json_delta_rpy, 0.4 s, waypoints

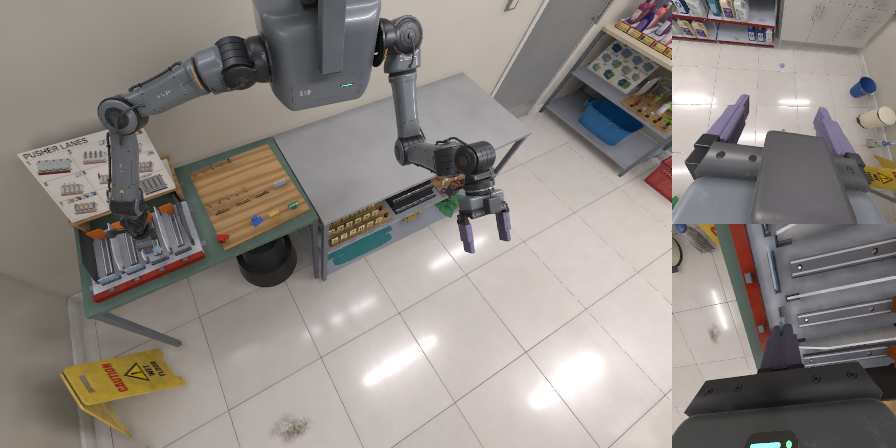R 153 -758 973, 4 -24 -97, -99 -15 0, 3. L 675 219 1427, 78 0 -62, 0 -100 0, 94. Base. Camera 853 -270 2075, -46 20 -87, 33 94 4

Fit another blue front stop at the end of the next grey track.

{"right": {"position": {"x": 5.0, "y": -8.4, "z": -42.3}, "rotation": {"roll": -0.6, "pitch": 0.0, "yaw": 0.0}, "grip": 0.00}, "left": {"position": {"x": 0.0, "y": 0.4, "z": 0.1}}}
